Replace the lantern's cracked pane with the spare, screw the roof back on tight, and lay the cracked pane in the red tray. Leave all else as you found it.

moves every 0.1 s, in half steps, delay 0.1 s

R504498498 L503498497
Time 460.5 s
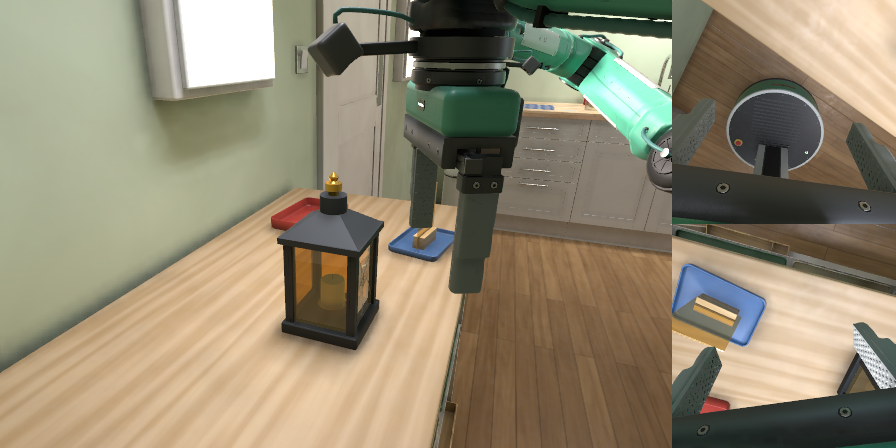C522 R563550455500600500508500400110e639511506 L521545328500600500494500600110e568502249

R504494498 L503494497
R503482497e497482497 L501482498e497486503
R501466498e496464499 L503468500e497470503
R501452498e498452499 L504454498e497458503
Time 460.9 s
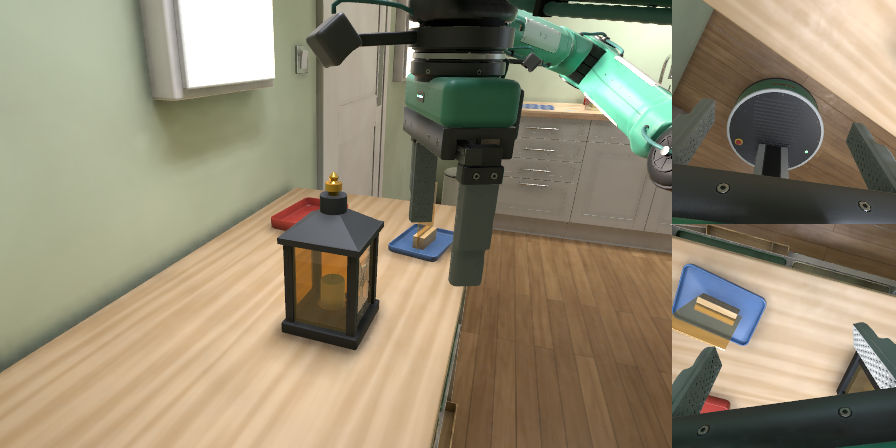C522 R563547455500600500508500400110e639510506 L520543328500600499493501600110e568501249

R504444498e498448496 L504446498e499456504
R504448498e498450496 L503448497e499458504
R501456498e498456499 L503456497e497460503
R501460498e497458500 L501460498e499462502
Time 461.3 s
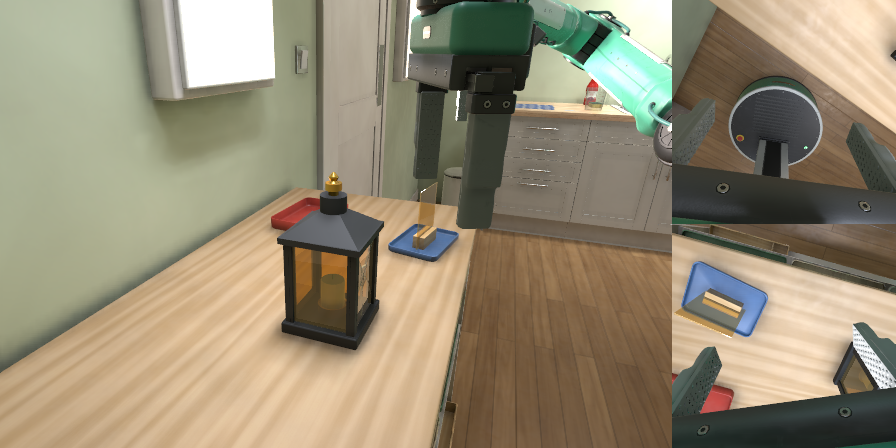C522 R563537455500600500508500400110e639500506 L521532328500600499494501600110e568492249

R503460497e497458500 L501462498e499462502
R504458498e497458500 L504460498e499462502
R504456498e497456500 L504456498e499460502
R504456498e497454500 L503454497e497458503
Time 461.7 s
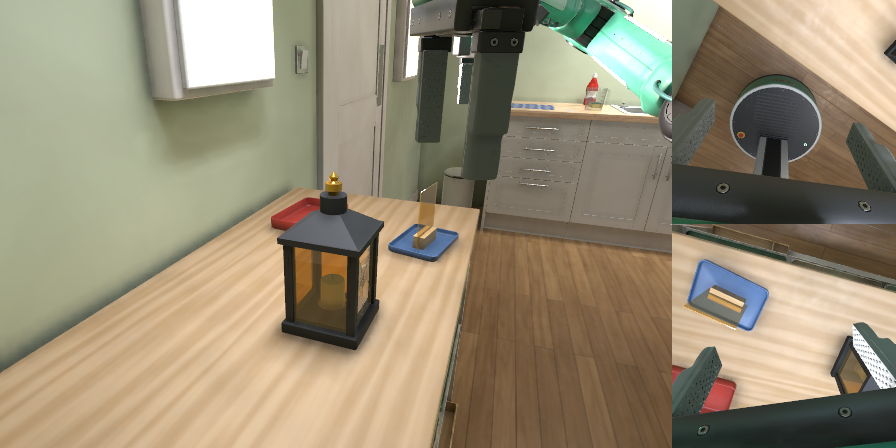C522 R563529455500600500508500400110e639492506 L521524328500600499494501600110e568483249

R503462497e497456500 L503462497e497460500
R501474498e496468502 L503476497e497470500
hold
hold
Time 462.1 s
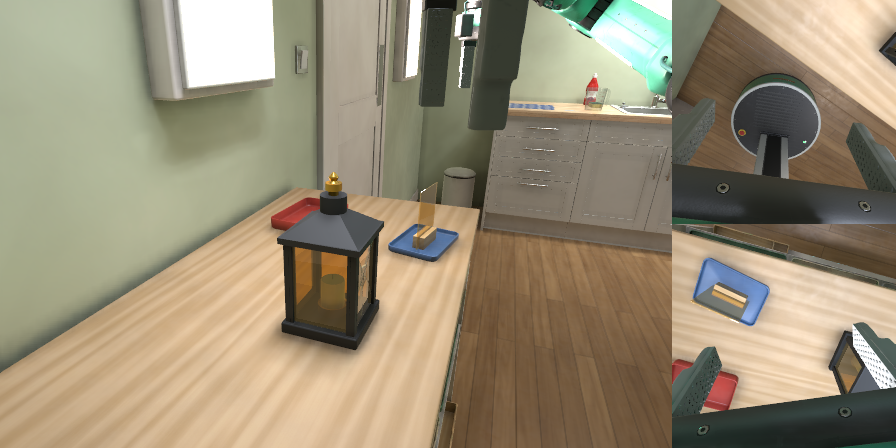C522 R563522455500600500508500400110e639484506 L521517328500600499494501600110e568475249

hold
hold
hold
L504496498
R504498495499502502500
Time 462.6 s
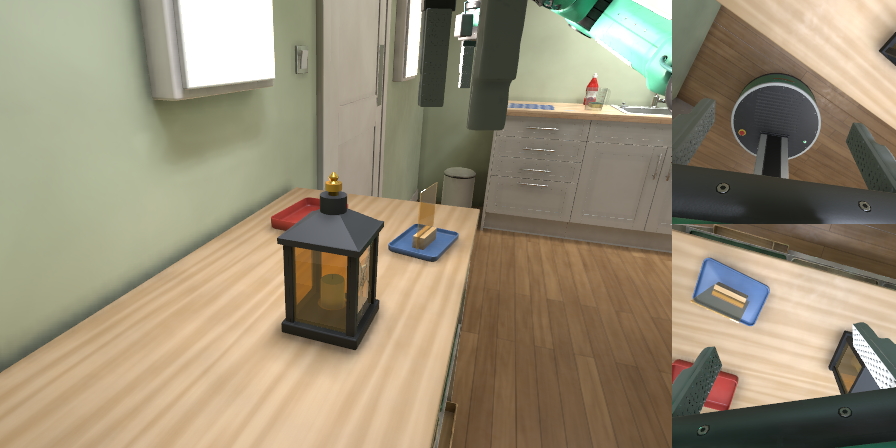C522 R563522455500600500508500400110e639484506 L521517328500600499494501600110e568474249

R502498491494504500500
R500500484490508499500
R500502479486512501500e499504502
R498502472480516501500e500508503
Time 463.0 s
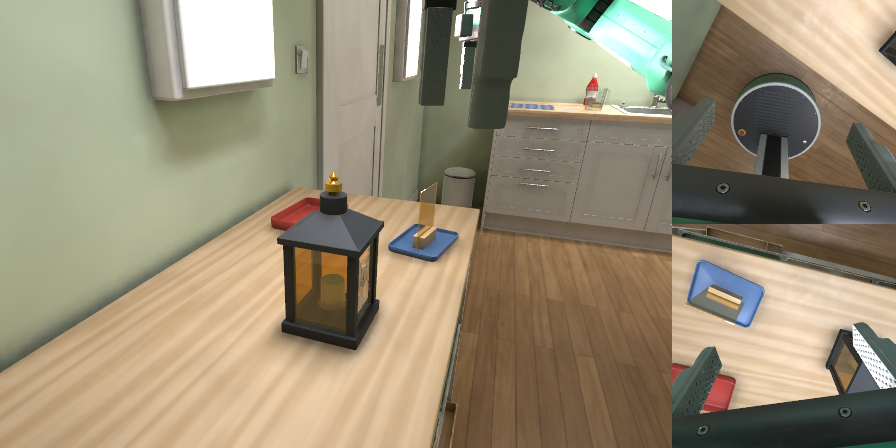C522 R563522453500600496504496400110e639485507 L521517328500600499494501600110e568474249

R498498466473520500500e506512505
R495496461469526499500e503516505
R493494454463530497500e500520506
R491490447457534494500e499526507
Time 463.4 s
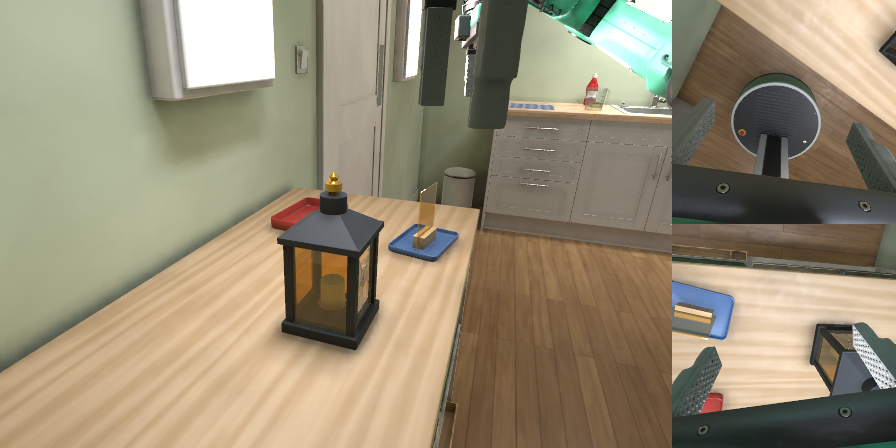C522 R562523447498598478490478403110e640487508 L521517328500600499494501600110e568474249

R489482443454538492500e499528507
R486474440450540488500e496532507
R483464437445542481500
R477454438439544476500
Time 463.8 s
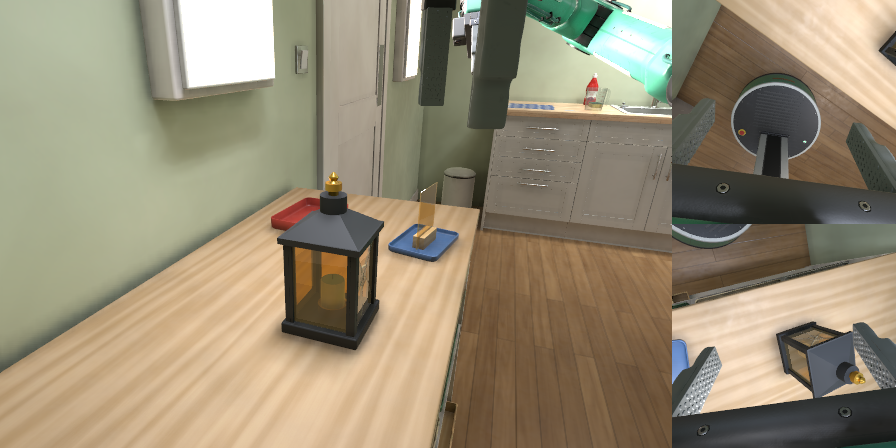C522 R559520435494585448463450422110e640493509 L521517328500600499494501600110e568474249

R472444441434546469500e489546509
R468432445431548461500e483546507
R463422454426546451500e483546507
R456414462421542444500e481548507
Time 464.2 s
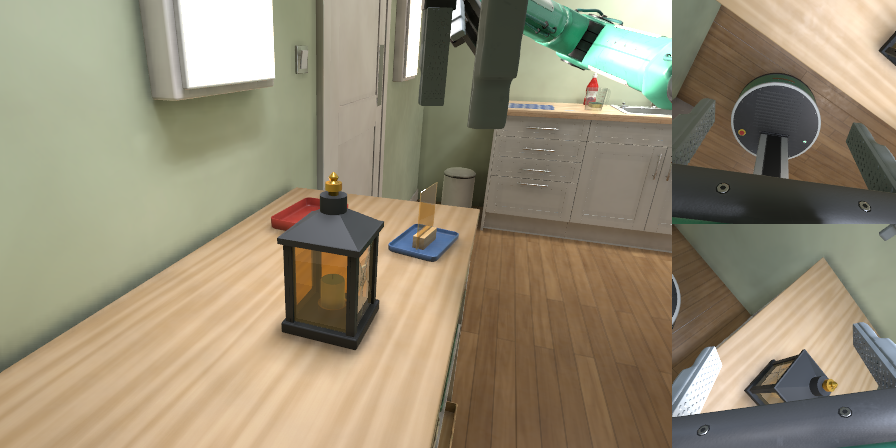C522 R553508423487555418430436468110e639501511 L521517328500600499493501600110e568474249

R449410474418540436500e475548505
R440408487417534428500e466548502
R432412499414528419500e463546500
R424418511411524414500e462542498
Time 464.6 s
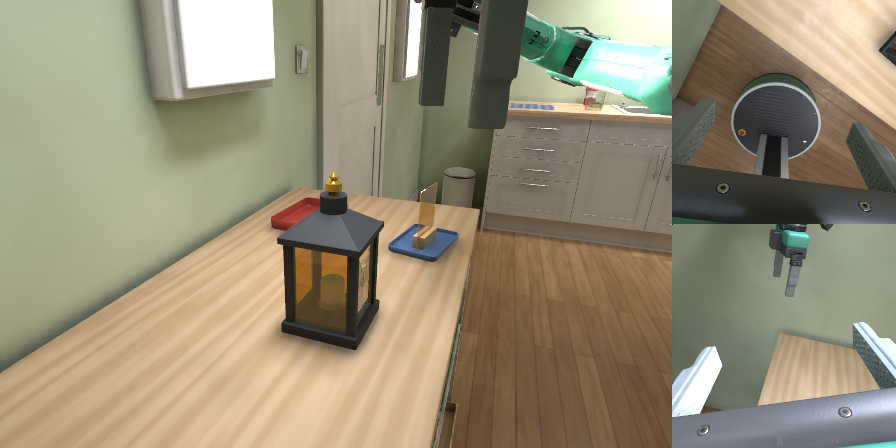C522 R541490418476510403406474521110e634511512 L521517328500600499494501600110e568474249

R416430520409518407500e459542496
R408446526407510403500e450536493 Le497498503
R400466527405504399500e446532492
R391482524400500389500e438528489
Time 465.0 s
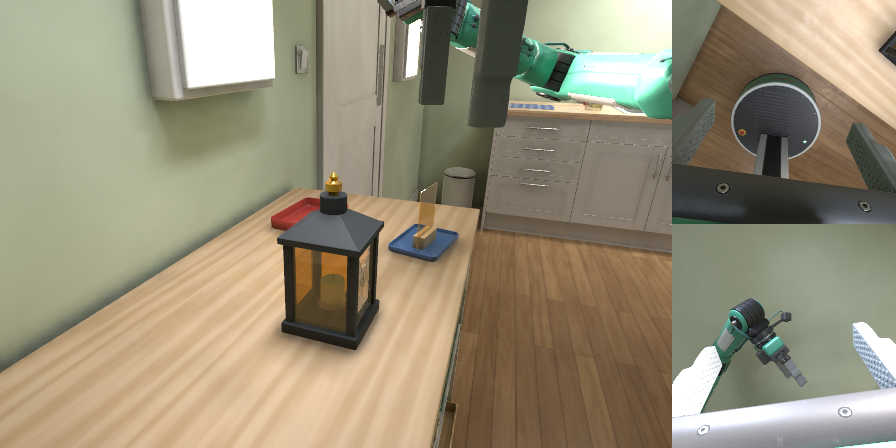C522 R524476422457472414418553524110e626518511 L521517328500600499494501600110e568474249

R388508516403494386500e435520486
R395532504408492390500e435512483
R402552491409492388500
R412572476412494385500
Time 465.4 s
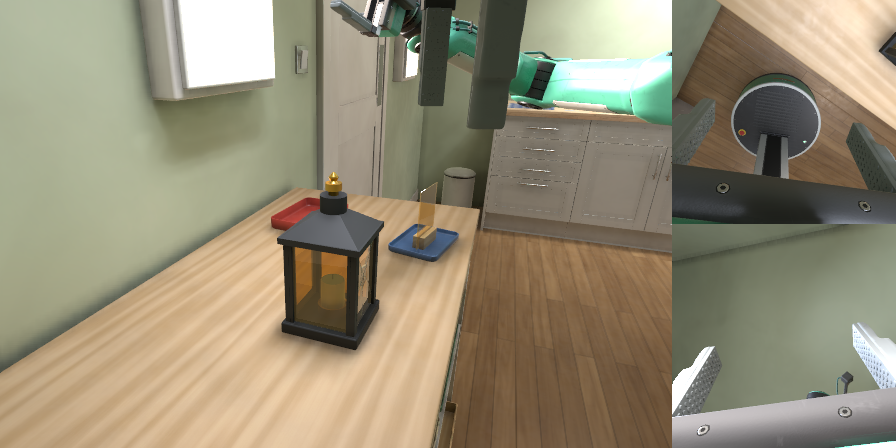C522 R500477426431465436485593466110e614522508 L521517328500600499493501600110e568474249

R425588464416496384500e433490476
R441604451421500381500e435478475
R458608448428508381500e436470473
R479612445437514384500e436472470
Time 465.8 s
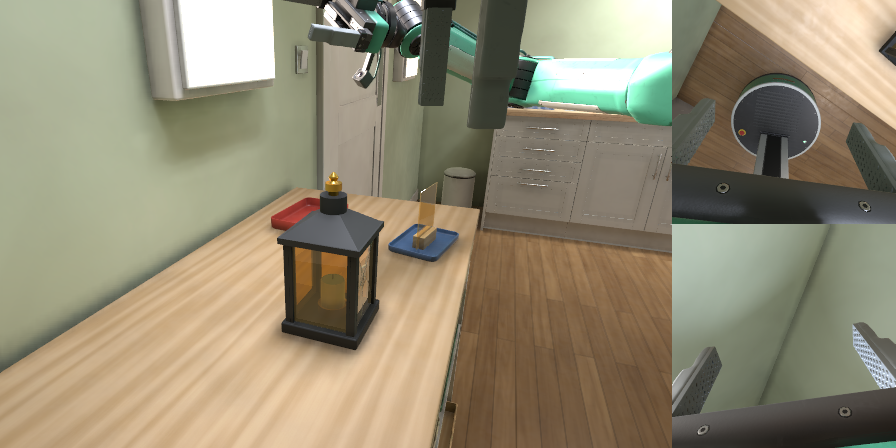C522 R483495419415497447548538421110e601521504 L521517328500600499493501600110e568474249

R497606452446522389500e443468468 Le497498503
R510598461455530394500e445466468 Le497504503
R518580473464538402500e448464465
R521562482471544411500e450470467
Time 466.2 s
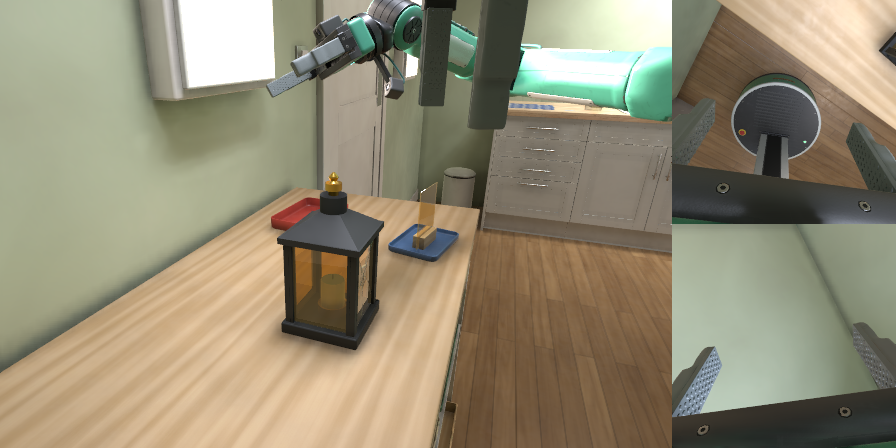C522 R481518410425544451535463414110e589514498 L521517328500600499494501600110e568474249

R522546490478548422500e452478466
R520534496481550430500e455480466
R518528500485554439500
R517516502488554447500
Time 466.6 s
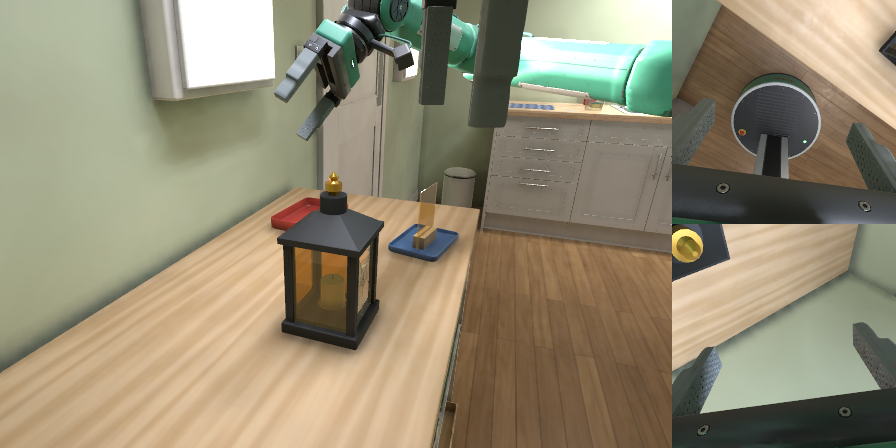C522 R484529408446575462477443421110e580509491 L521517328500600499494501600110e568473249

R516510503491554452500
R514504502494554458500e464494466
R516500500496554462500e464500466
R516500500498552466500e467496465
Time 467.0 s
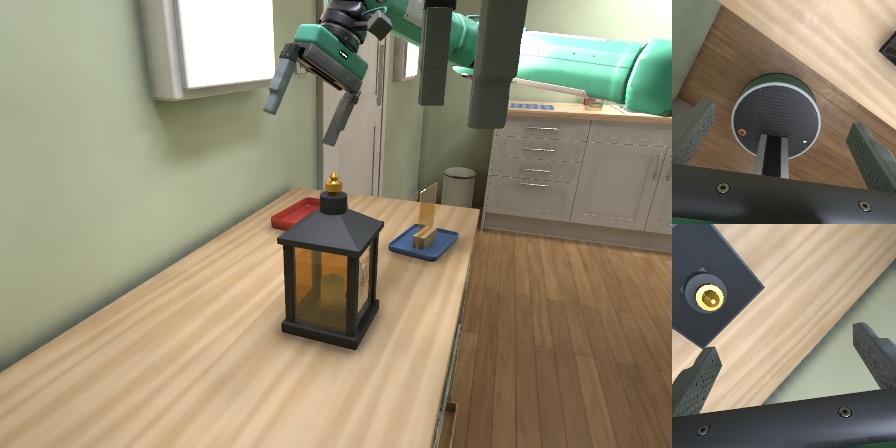C522 R487532408463589474430455445110e573506485 L521517328500600499493501600110e568474249

R516496500499550470500e471496469
R518496500501548472500e473500471
R517492499504546474500e474494469
R517494502504542477500e475494470
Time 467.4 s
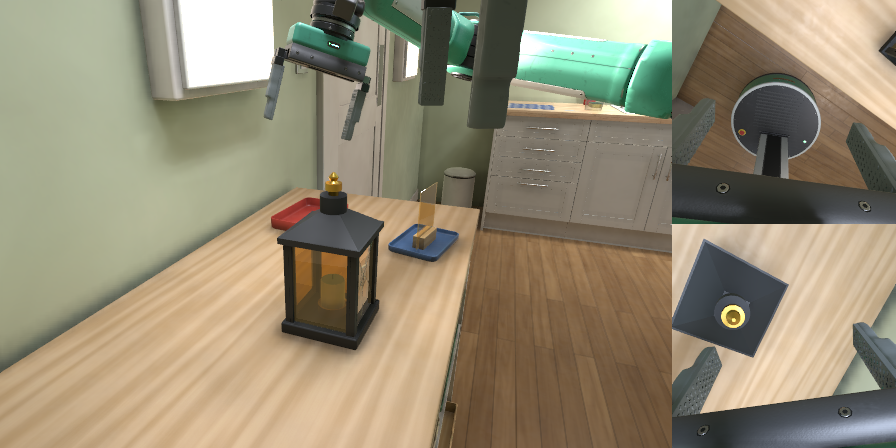C522 R490532409477596484407474476110e568505479 L521517328500600499494501600110e568474249

R517492499504538480500e477496472
R517492499505534483500e480502477
R515492498506532484500
R514492499506528487500
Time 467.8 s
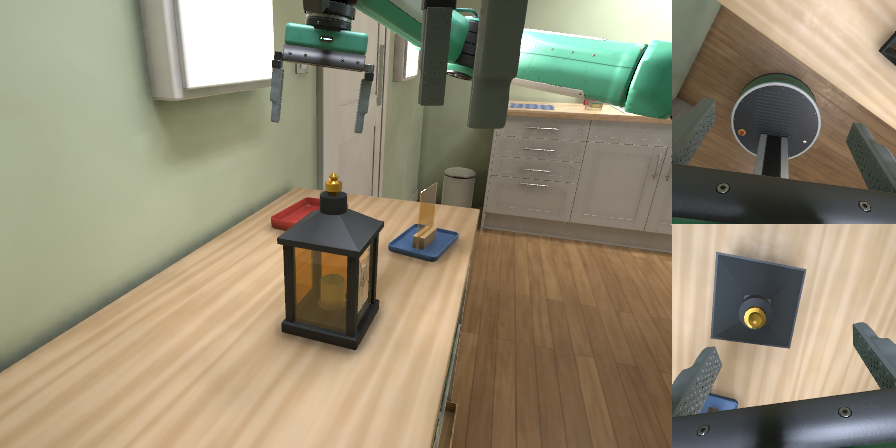C522 R493531409489599492401489503110e564504475 L521517328500600499494501600110e568474249

R513492498506524490500
R511492499505520491500e488504484
R511492499505518491500
R508494499504514493500
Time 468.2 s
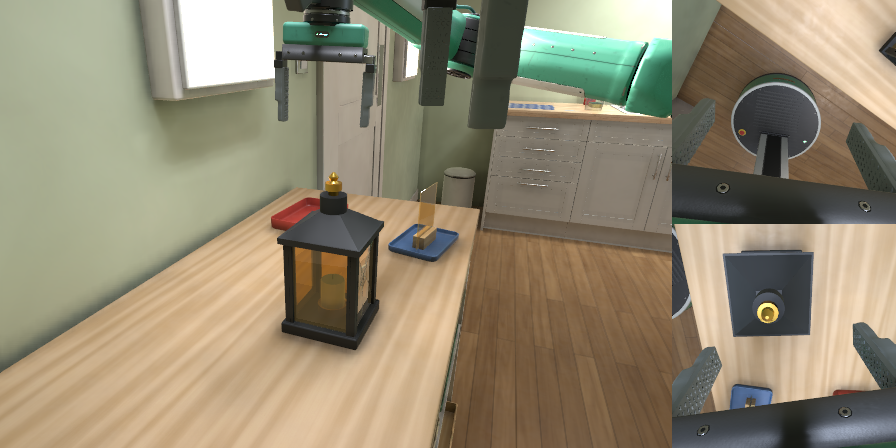C522 R495530409497600498402497522110e562504472 L521517328500600499494501600110e568474249

R507494498503508497500
R504496498501504498500
hold
hold
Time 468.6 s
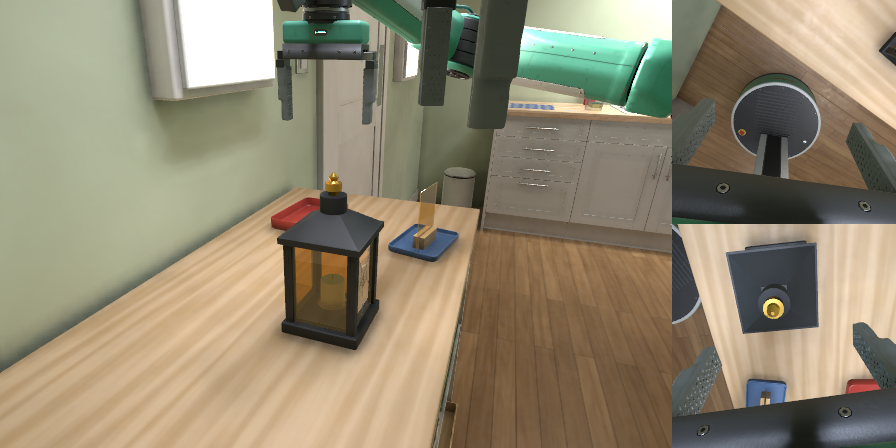C522 R496529409500600500404500529110e561503470 L521517328500600499494501600110e568474249

hold
R504498498
R504500498500500500460
R505512497500500500460
R508530497502500501460e503496503
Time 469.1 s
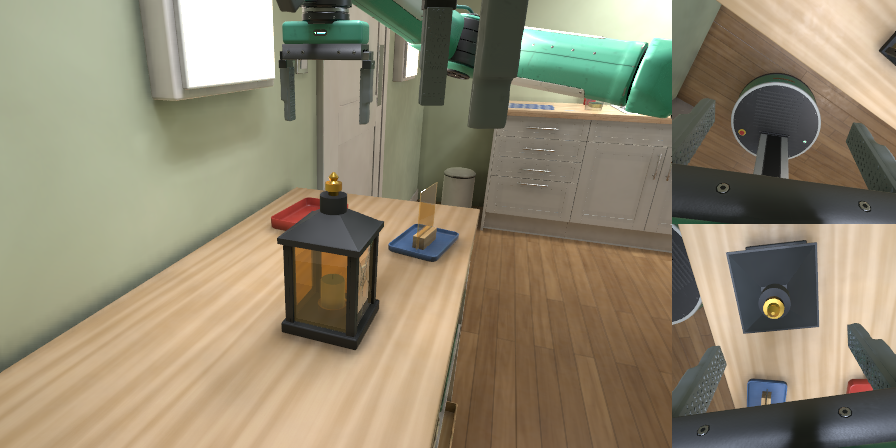C522 R496530409500600500404500529091e561503470 L521517328500600499494501600110e568474249

R511546496502500501465e506498508
R512554495
R512560492
R511562494
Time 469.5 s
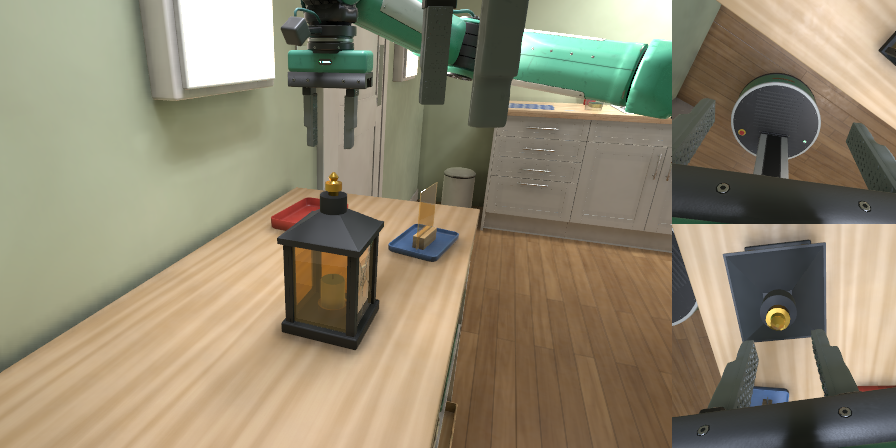C522 R498540409500600500404500529045e562504473 L521517328500600499494501600110e568474249

R510554495
R507546498
R504538498
R504532498
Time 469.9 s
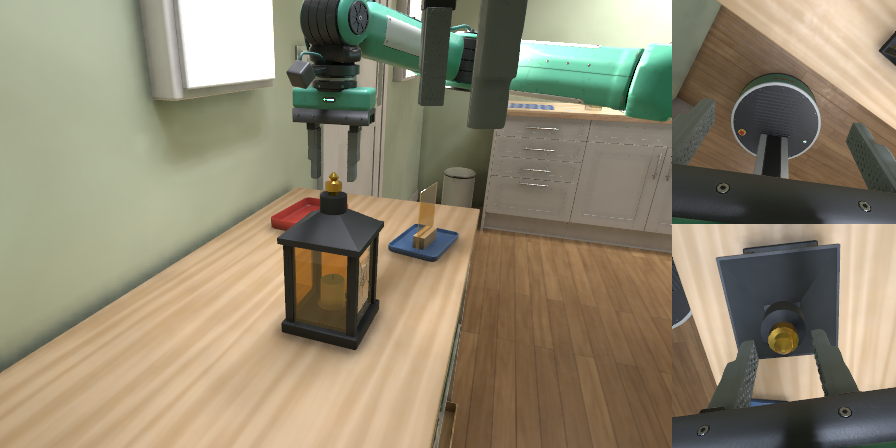C522 R499552408500600500404500529045e563510474 L521517328500600499494501600110e568474249

R501518498
R501506498
hold
hold
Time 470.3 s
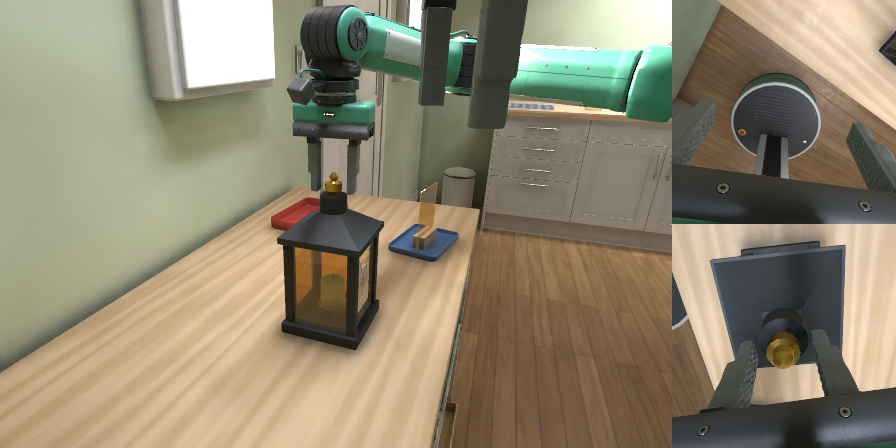C522 R499555408500600500404500529045e563513475 L521517328500600499494501600110e568474249

hold
hold
R504496498
hold
R504496498
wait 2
R503498497502500501460
R503498497502500501460
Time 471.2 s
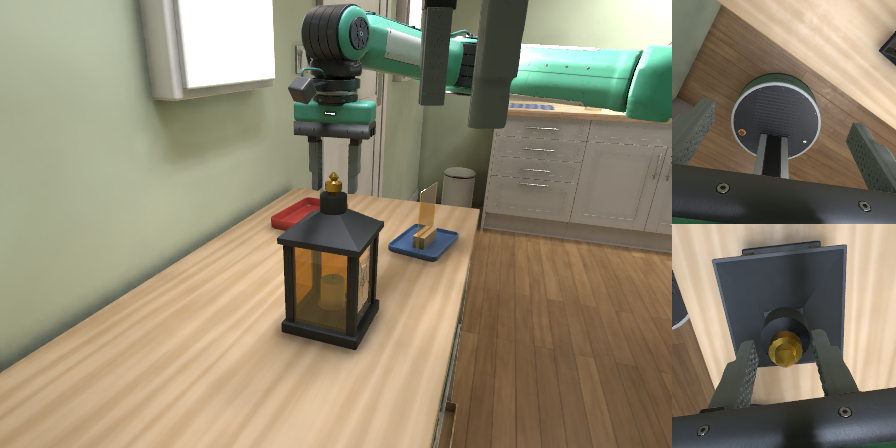C522 R499555408500600500404500529045e563512475 L521517328500600499494501600110e568474249

R504498498500500500463
hold
hold
hold
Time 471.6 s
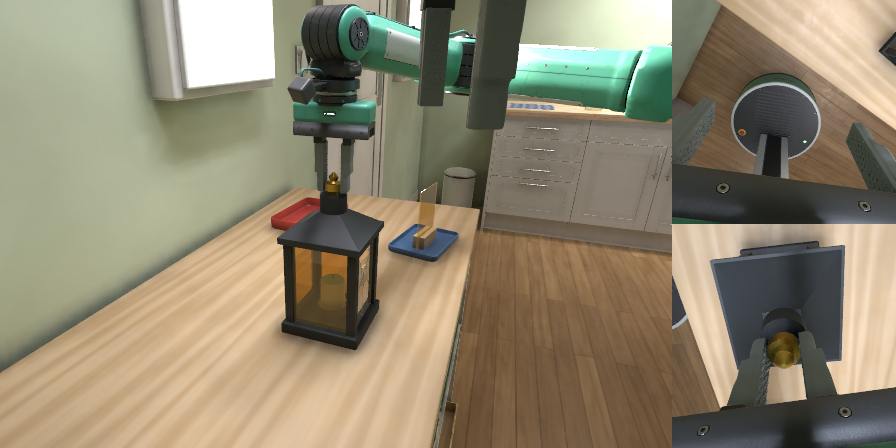C522 R499555408499600500404499529025e563512475 L521517328500600499493501600110e568474249

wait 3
R505496497500482500500
R505496497500460500500
R505496497500432500500e495494493
R507496498501408498500
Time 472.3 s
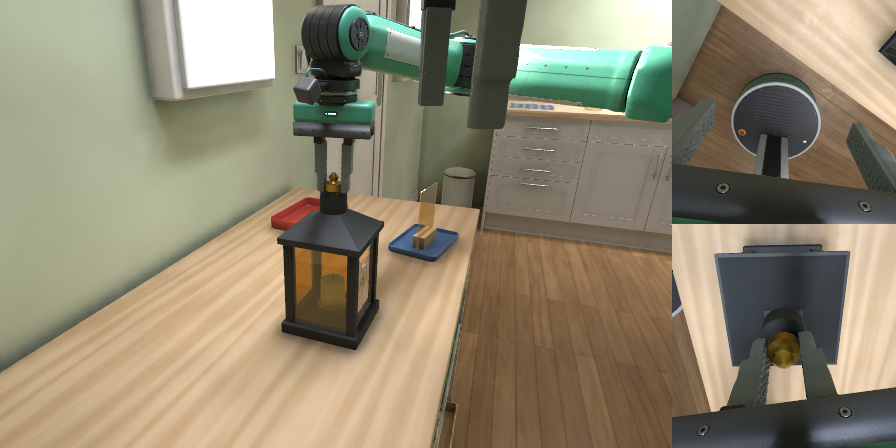C522 R499555408499600500401499516025e563513475 L521517328500600499494501600110e568474249

R507496498501394498500
R507496498501390498500
R507496498501390498500e497504497 L504498498
R507496498501392498500
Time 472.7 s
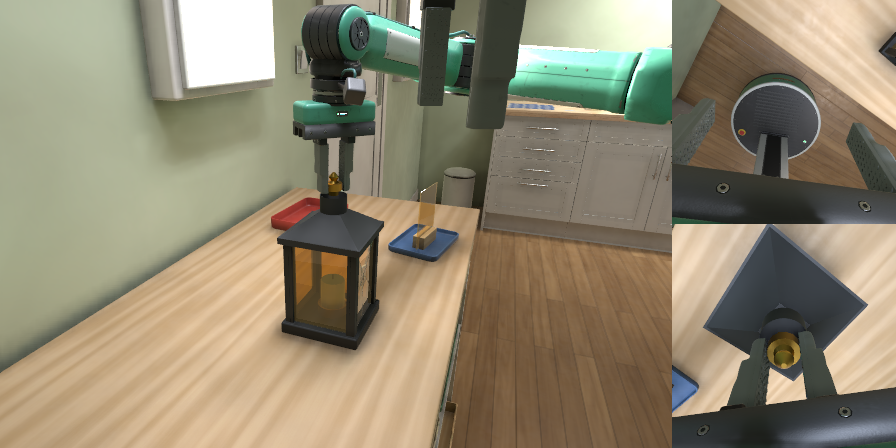C522 R499555408499600500415499447025e563513475 L521517328500600499493501600110e568474249

R507496498501392498500
R507496498501390498500e494498492
R507496498503390497500
R507496498503390497500
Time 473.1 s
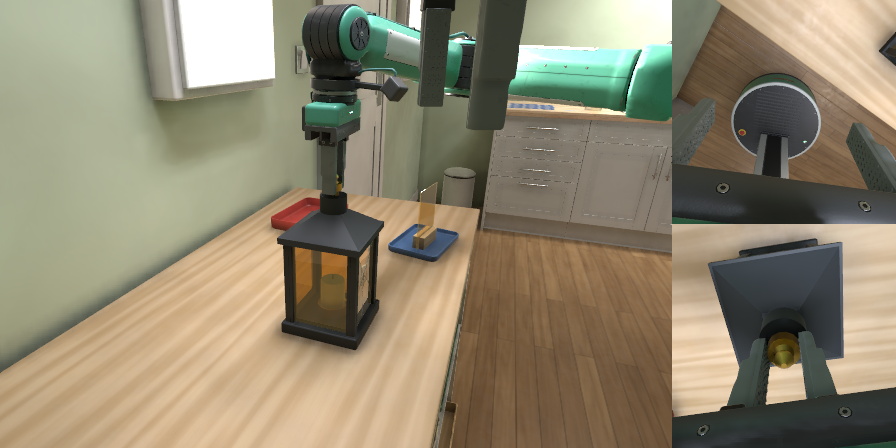C522 R499555408498600500477499403025e563513475 L521517328500600499493501600110e568474249

R508496499501390498500
R508496499501392498500e495498493
R508496499501392498500
R508496499501390498500
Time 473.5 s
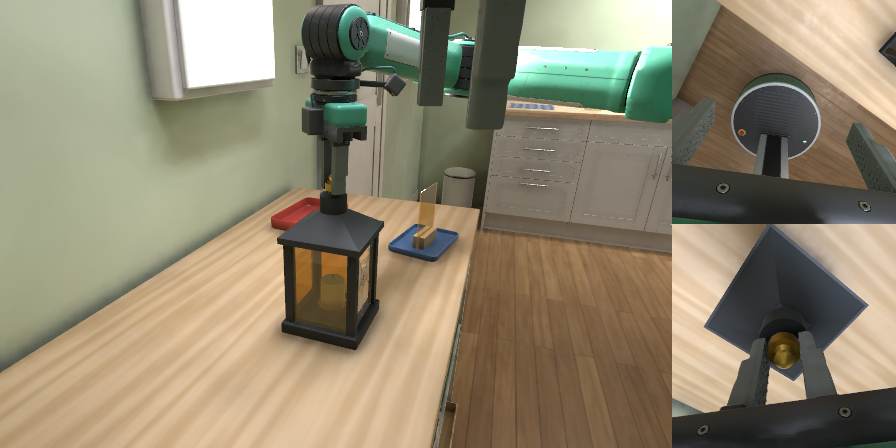C522 R499555408499600500552500415025e563513475 L520517328500600499493501600110e568474249

R507496501501390498500
R507496501503390500500e494498495
R507496501503392500500
R507496501503392500500
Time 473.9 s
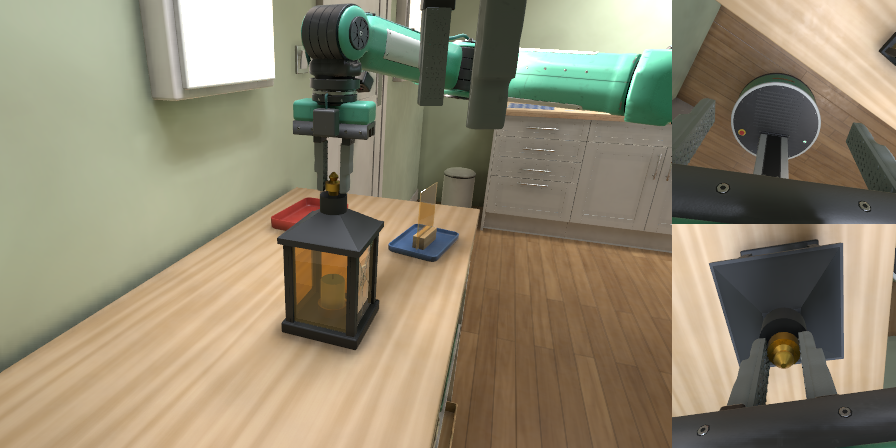C522 R499555408499600500597501477025e563514475 L521517328500600499494501600110e568474249

R506496500501390498500
R506496500501390498500e495498493
R506496500501392498500
R506496500501392498500
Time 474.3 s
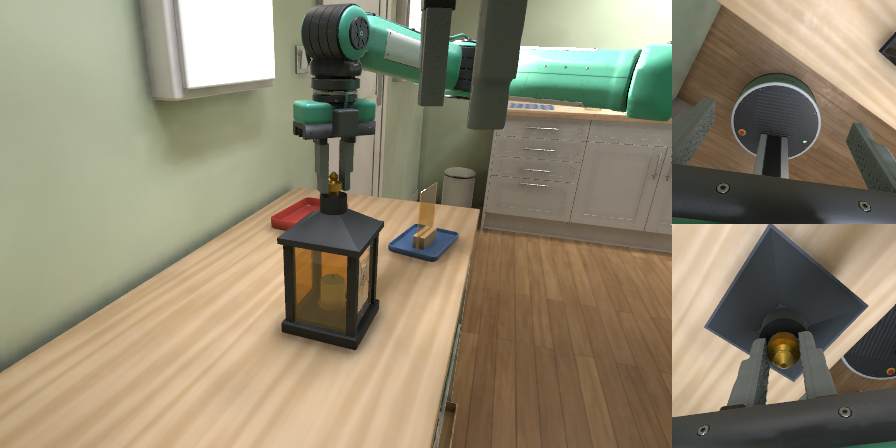C522 R499555408499600500590501544025e563514475 L521517328500600499493501600110e568474249

R506496500501390498500
R506496500501390498500e495496493
R506496500501390498500
R506496500501392498500
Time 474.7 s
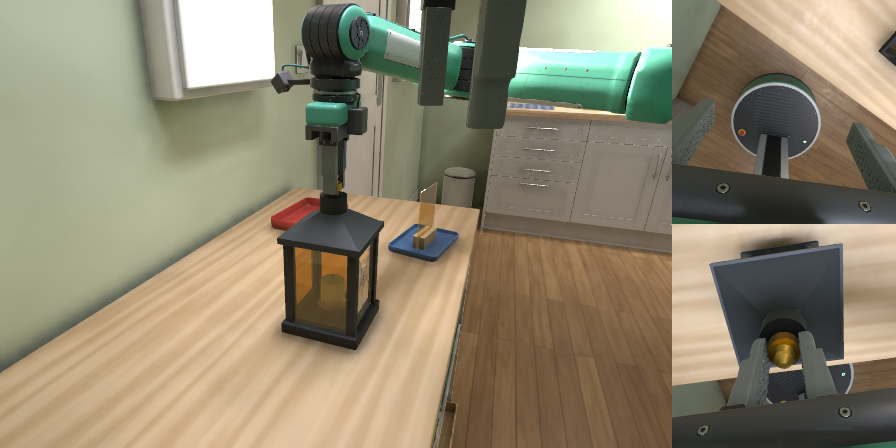C522 R499555408499600500523500597025e563514475 L521517328500600499494501600110e568474249

R506496500503408500500
R506496500503430500500
R506496500501460498500
R506496500500484500500
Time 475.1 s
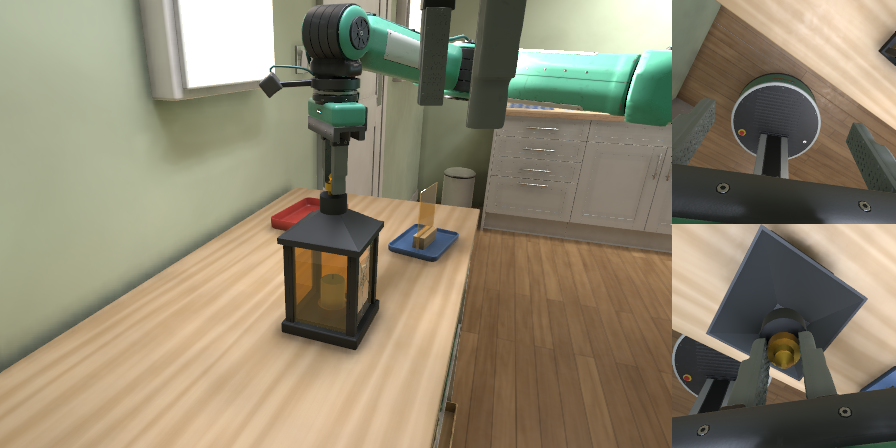C522 R499555408499600500459500591025e563515475 L521517328500600499494501600110e568475249

hold
hold
R504498498
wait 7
R503498500500500500511
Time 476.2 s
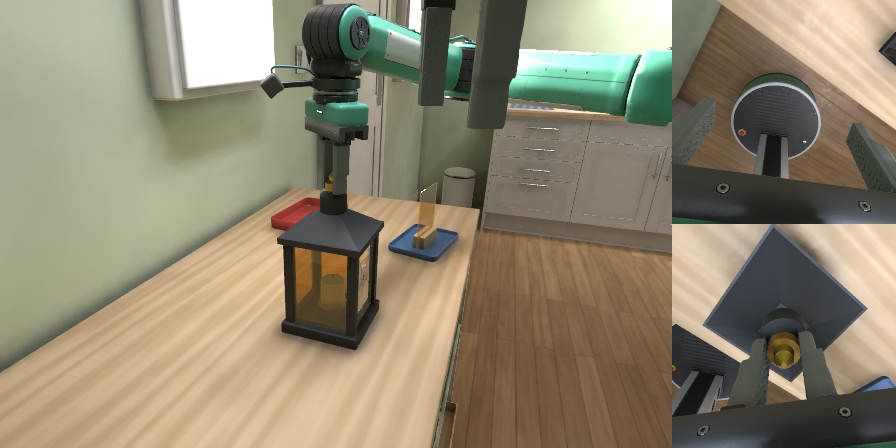C522 R499555408499600500453499588025e563515475 L521517328500600499493501600110e568475249

R504496498
hold
R504496498
R504498498501502498500
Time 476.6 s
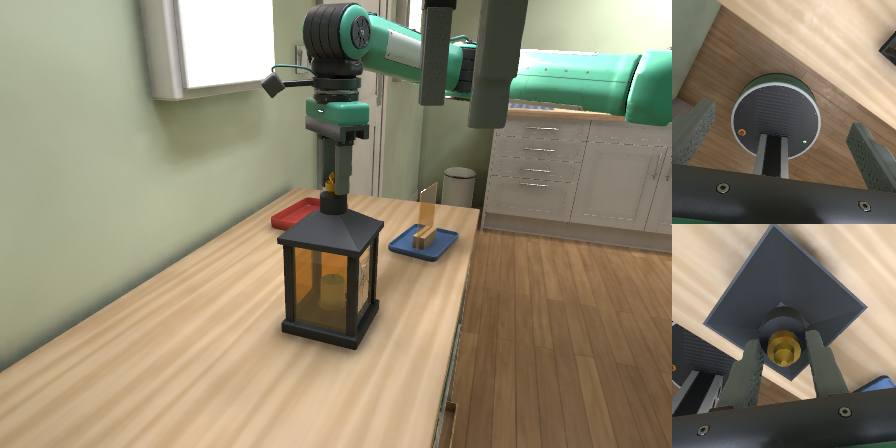C522 R499555408499600500453500588036e563515475 L521517328500600499494501600110e568475249

R503498497501520498500
R501498498500542500500
R501498498499570502500
R503498500500594503500e498498499
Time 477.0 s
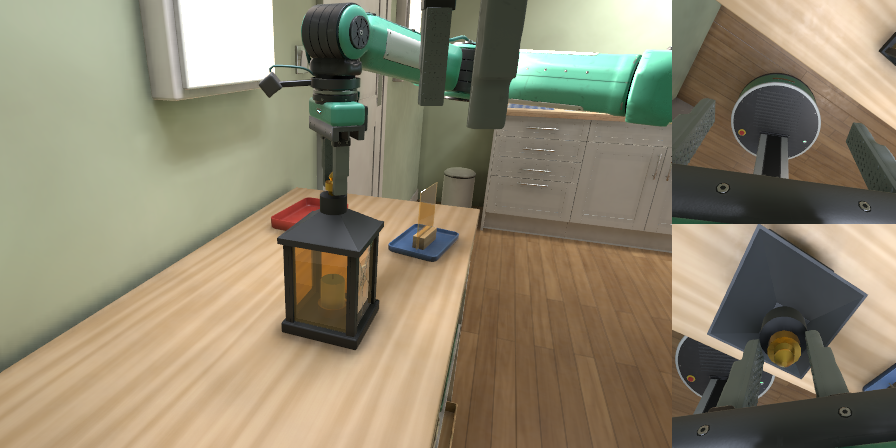C522 R499555408500600500472500596036e563515474 L521517328500600499494501600110e568475249

R504498498502606501500
R504498498500608500500
R503498497500608500500e495498493
R501496498500608500500
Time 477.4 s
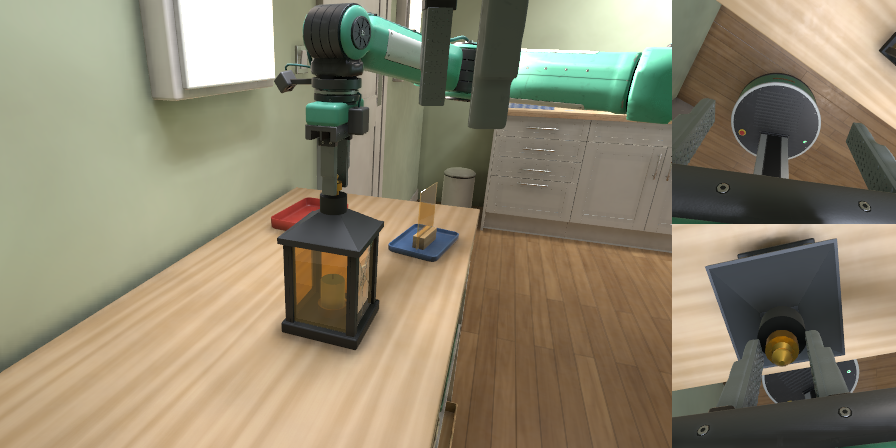C522 R500555408499600500546500589036e563515475 L521517328500600499494501600110e568474249

R501496498500608500500
R503496500499608502500
R503498500502608501500e497496495
R504498498500608500500 Le497502503
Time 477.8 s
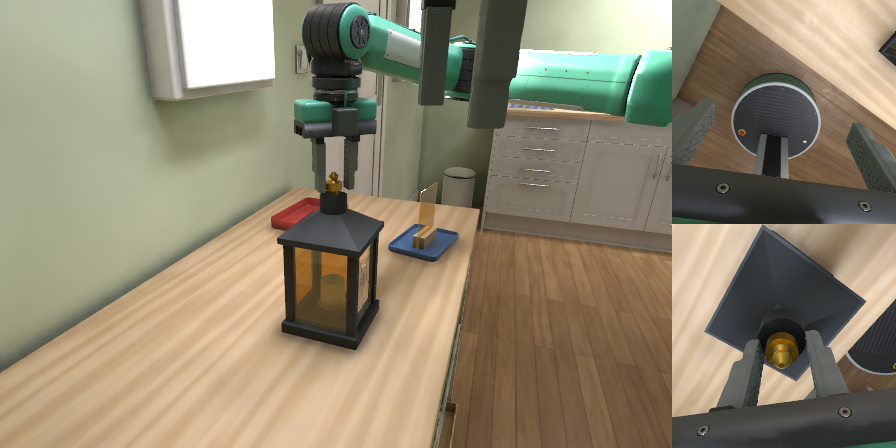C522 R500555408499600500596501530036e563515475 L521517328500600499493501600110e568475249

R503496497500608500500
R501496498500608500500
R503502500500608500500
R501498498502608501500
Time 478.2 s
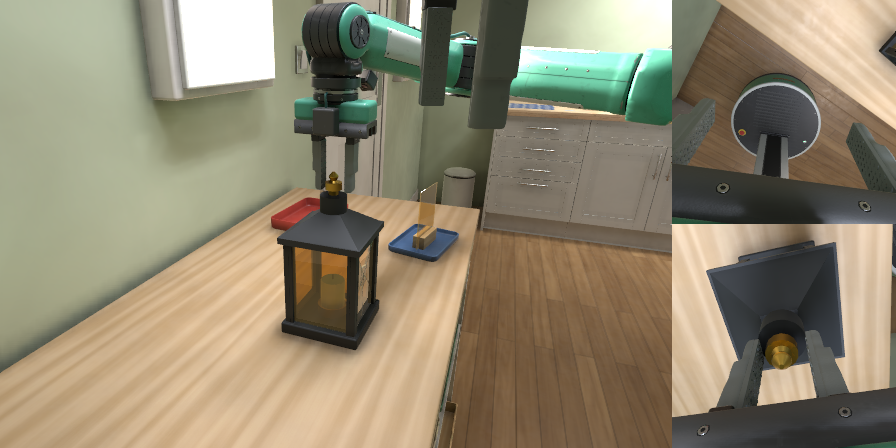C522 R500554408500600500593500462036e563513475 L521517328500600499494501600110e568475249

R503498497502606501500
R503498497499606502500e498500499
R504498498499608502500
R503496500500608500500
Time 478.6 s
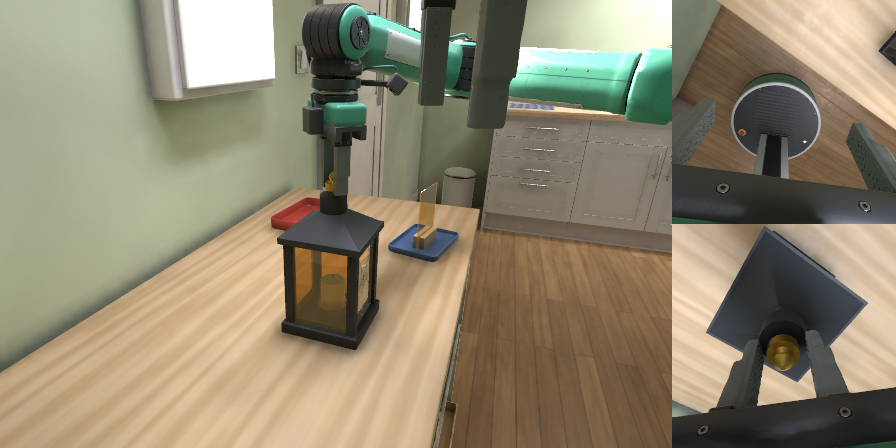C522 R499555408499600500530500405036e563514475 L521517328500600499494501600110e568474249

R503498500500608500500e495496493
R501498498500608500500
R501498498500608500500
R504496498500608503500e498500499
